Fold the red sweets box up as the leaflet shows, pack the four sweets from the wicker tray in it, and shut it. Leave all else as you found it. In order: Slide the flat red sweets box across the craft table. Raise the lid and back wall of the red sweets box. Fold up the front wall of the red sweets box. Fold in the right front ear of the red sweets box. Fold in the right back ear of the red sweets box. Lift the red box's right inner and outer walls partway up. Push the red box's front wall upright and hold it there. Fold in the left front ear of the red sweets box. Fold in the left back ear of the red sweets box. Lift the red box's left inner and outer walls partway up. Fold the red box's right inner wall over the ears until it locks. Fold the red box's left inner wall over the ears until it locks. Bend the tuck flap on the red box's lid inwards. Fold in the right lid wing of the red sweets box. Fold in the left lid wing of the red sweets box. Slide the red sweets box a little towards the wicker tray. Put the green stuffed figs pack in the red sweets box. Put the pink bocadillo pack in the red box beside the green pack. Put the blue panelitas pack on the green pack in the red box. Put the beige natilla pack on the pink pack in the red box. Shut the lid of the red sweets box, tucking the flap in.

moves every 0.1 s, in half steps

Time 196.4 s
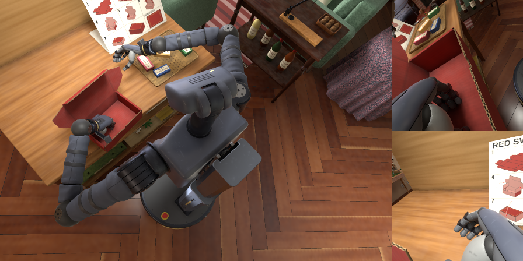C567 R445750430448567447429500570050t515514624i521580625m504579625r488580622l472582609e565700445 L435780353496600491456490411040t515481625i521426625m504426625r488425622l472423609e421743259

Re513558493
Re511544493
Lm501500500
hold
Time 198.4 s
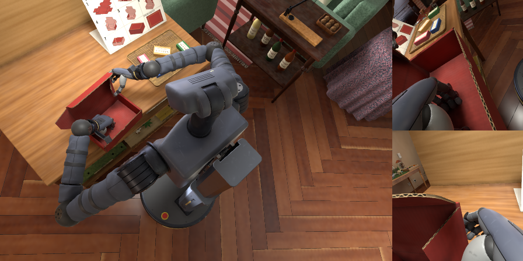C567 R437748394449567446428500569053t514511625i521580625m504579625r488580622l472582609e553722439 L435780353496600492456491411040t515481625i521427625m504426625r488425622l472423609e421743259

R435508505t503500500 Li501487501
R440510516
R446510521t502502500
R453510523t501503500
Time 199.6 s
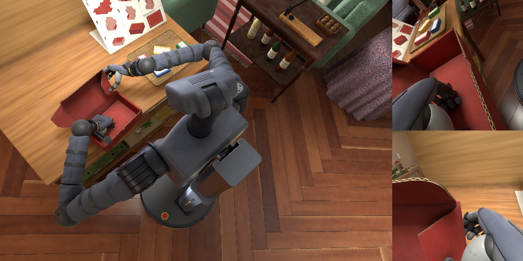C567 R435748399448567447428500569047t516517624i521580625m504579625r488580622l472582609e549720439 L435780353496600492456491411041t515481625i521426625m504425625r488425622l472423609e421743259

R557500548e571480517
R554498558t499499500e573474515 Lm500500501
R550500557t499497500e569474511
R532500539t500496500
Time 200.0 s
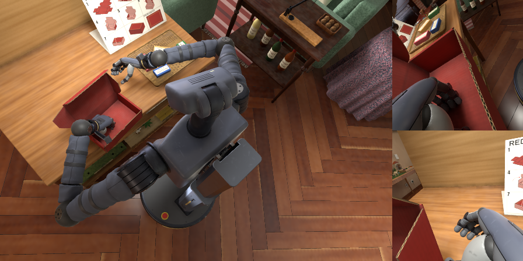C567 R446748411448567447428500570048t515517624i521580625m504579625r488580622l472582609e565715443 L435780353496600492456491411040t515481625i521426625m504425625r488425622l472423609e421743259

hold
hold
hold
hold
Li501486502
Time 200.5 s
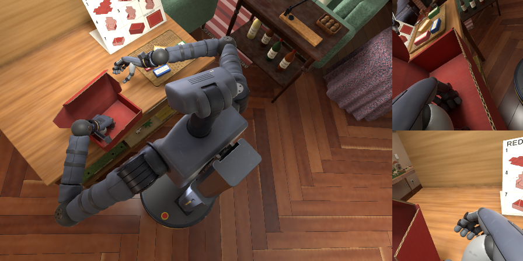C567 R447748411448567447428500569050t515515624i521580625m504579625r488580622l472582609e567714443 L435780353496600492456491411040t515481625i521426625m504425625r488425622l472423609e421743259

R515502491504488498500t500504500i500496500m500495500r500495500l500496500 L498512496t500505500i501480501m501494501r500495500l500495500
R545502470513468495500 L499490494m501493501
R567498457519454492500i500496500l500496500 L502458496494492501500i500480499m501494500
R575496451519450490500t500503500i500499500m500501500l500498500 L506422497498480502500i500496499m500499500
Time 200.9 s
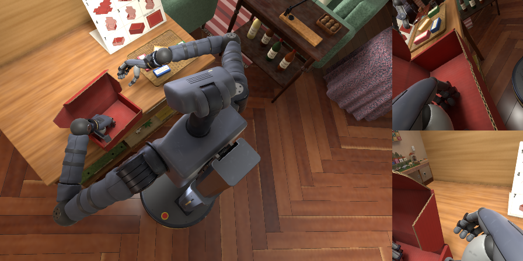C567 R455748406462573443416498554042t515518624i521576625m504575625r488576622l472578609e572708444 L435777352496599489458488410057t514485625i522407626m505419626r488421622l472419609e420742260

R578496448519448492500t500510499i500496500m500499500 L507402491500470500500i499510500m499501500
R578496446521448492500t500502500i500499500l500499500 L500400482500464496500i499513500m499502499
R566498442523450490500t500506499i500496500m500496500e508464501 L481418468501462486500i500510500e491462467
R549500435527452489500t500495501i500501501m500500501e479468504 L459446452504460476500e510452425
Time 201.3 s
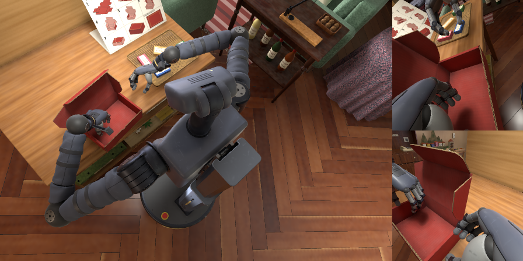C567 R472748394487583446402498519035t515523624i521573625m504573625r488575622l472577609e577699444 L434756348503599490482490402051t514486625i521419626m504421625r488420622l472419609e416735257

R519500428531458489500e441472506 L448470442507462471500i500502500e519424395
R485502426535470490500m500502500 L445484444509468471500e526424400
R463504428537478492500 L447490448509472473500e545486430
R448508422541480492500 L441492444509470471500e567552459
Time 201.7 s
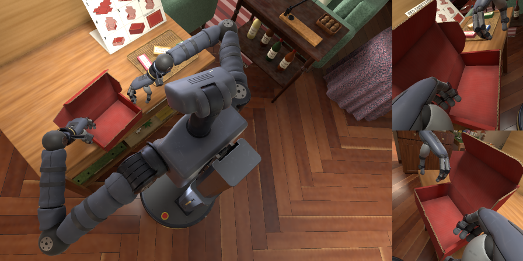C567 R472748380505595468400504495040t515520624i521574626m504574625r488575622l472577609e558693445 L424751337525597499505498400051t514486625i521420626m504421625r488420622l472419609e423724237

R434510415545482493500 L436494435509466467500e573566469
R424522420541486494500 L432496433510462465500
R421536432532488497500 L432496439509462467500
R420552456520492498500 L434496461511460471500
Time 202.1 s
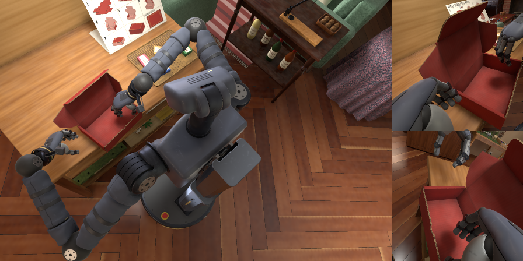C567 R456753364512599498402512486040t515519625i521574626m504575625r488575622l472577609e523688434 L410749324546587517532501405051t514486625i521420626m504421625r488420622l472419609e437736232

R424566480 L435498485511458475500
R438584494e455550465 L434502513512456479500e506512505
R456596500500500502500 L432504533512454485500e496516516
R476584500 L431508543511452487500e492518521
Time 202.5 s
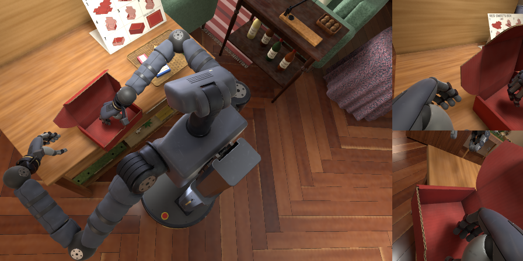C567 R444768362513599502402513485040t515519625i521574626m504575625r488575622l472577609e510697425 L398749325551577537558501419050t514486625i521420626m504421625r488420622l472419609e438740234

R492566501 L433508549511450487500e490518523
R500548502 L434506552511450489500
R502536502 L439504550511452491500
R502520502 L461504532507468495500
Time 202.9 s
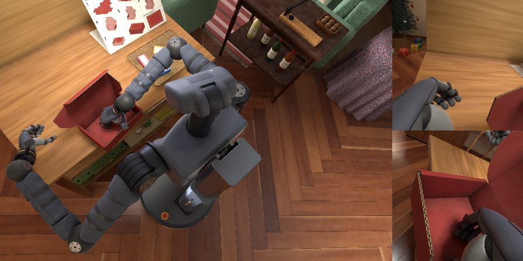C567 R441780361511599502402511485039t515519625i521572625m504574625r488575622l472577609e510704423 L381750338538568562585500448050t514486625i521420626m504421625r488420622l472419609e436743239

R504520502 L485504513
Ri501503500
R506518503i501504501 L500502502500500500500
Ri501505501 L502502504
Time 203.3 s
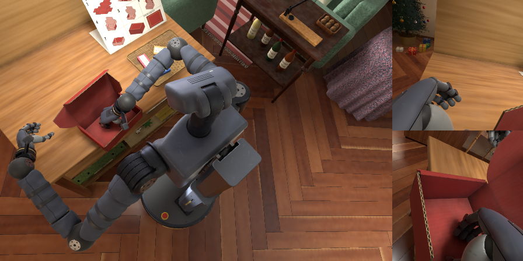C567 R441780361510599501402510485038t515519625i521571624m504573625r488575622l472577609e510705423 L379750339535567565588500453050t514486625i521420626m504421625r488420622l472419609e435743240

R506520503i501506501m500502501 L512500519
R506524503 L526500539
Ri501507502 L533500548
Ri501508502m500503502 L536500546
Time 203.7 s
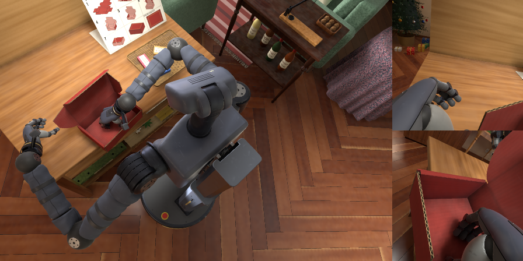C567 R441780361509600501402510485038t515519625i521571624m504573624r488575622l472577609e510705423 L385750346535567565588500453050t514486625i521420626m504421625r488420622l472419609e434744241

Ri501509502 L539498516
Rm500504502 L548496483t502500500
Ri501510502 L555496471
Ri501511502m500505502 L560498480t502501500
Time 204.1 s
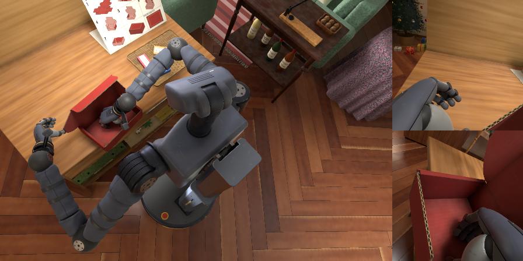C567 R441780361509600501402509485038t515519625i521571624m504573625r488575622l472577609e510705424 L395749345535567565588500453048t514484624i521420626m504421625r488420622l472419609e440746238

Ri501512502 L561500498t502503500
L559500514
Ri501513502m499505502 L551498531t502506500
L542496546500502498500
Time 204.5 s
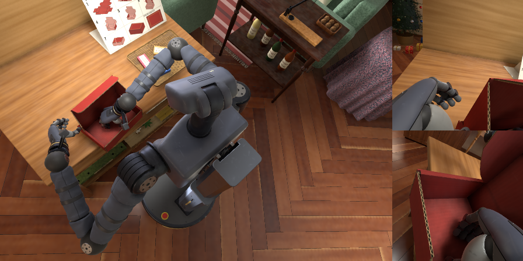C567 R441780361509600501402509485038t515519625i521571625m504573625r488575622l472577609e510705424 L407748347535567565588500453047t514483624i521420626m504421625r488420622l472419609e445748237

Ri501514502m499505502 L526496559t503506500
Ri501514502 L511498565t503505500
Ri501514502m500505502 L494502564t503503500
Ri501515502 L478506560t503501500
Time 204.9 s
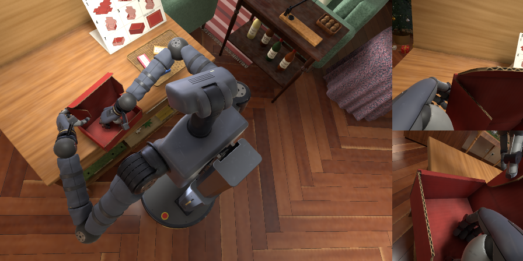C567 R441780361509600501402509485039t515519625i521572625m504574625r488575622l472577609e510705424 L412748358536567565588500452053t515489624i521420626m504421625r488420622l472419609e437751247

R504526502 L466510555
Ri501516501 L461512546t502498501
L460512538t501497501
L463510530t500496501
